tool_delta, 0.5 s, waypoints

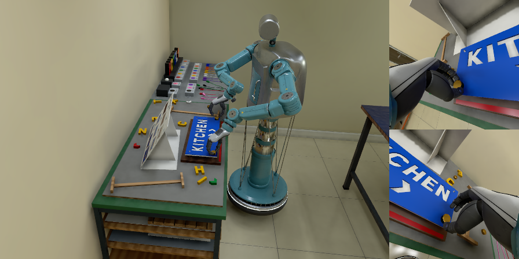R 163 899 1744, 0 100 1, -96 0 26, 41, tips 15 19 124, 23 74 125, 6 75 125. L 124 924 1358, -3 100 -2, 86 3 52, 18, tips 18 -31 123, 24 -65 125, 5 -63 123. Base. Camera 1820, 1 50 86, 100 -2 0

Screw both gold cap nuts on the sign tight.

R500500500500500500501t500500500i500501500m500501500 L501500500500499490485t500472489i498517495m500511496
